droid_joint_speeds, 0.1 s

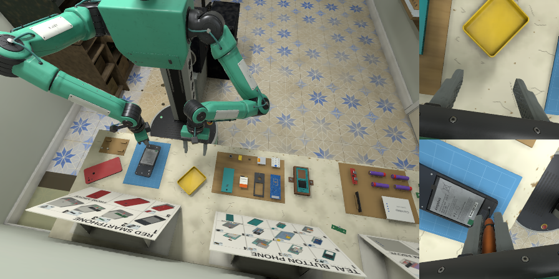R joints 110 8 -131 111 -82 49 151, 455 -7 889, -1 0 -100, -85 -53 1, 15. L joints 24 38 -29 130 -143 108 46, 492 237 918, 34 -1 -94, -2 -100 1, 71. Torso joints 660. Base. Camera 877 368 1751, -48 -8 -88, -14 99 -2

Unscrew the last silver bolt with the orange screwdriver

[0.00, 0.01, 0.01, 0.00, 0.00, 0.01, -0.01, 1.00, 0.00, 0.00, 0.00, 0.00, 0.00, 0.00, 0.00, 0.35, 0.000, 0.000, 0.000, 0.00]
